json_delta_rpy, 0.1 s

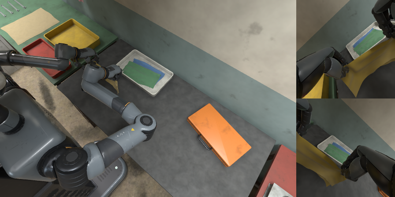R 503 102 165, 11 0 -99, 99 2 11, 0, tips 17 33 123, 23 46 123, 6 42 122, -14 43 57. L 489 282 165, 10 0 -100, -100 0 -10, 0, tips 19 -47 119, 25 -60 125, 6 -54 123, -14 -43 56. Base. Camera 194 -430 977, 36 32 -88, 67 -74 0

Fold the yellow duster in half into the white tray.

{"right": {"position": {"x": 2.6, "y": -6.7, "z": -0.5}}, "left": {"position": {"x": 2.1, "y": -6.8, "z": -0.1}}}
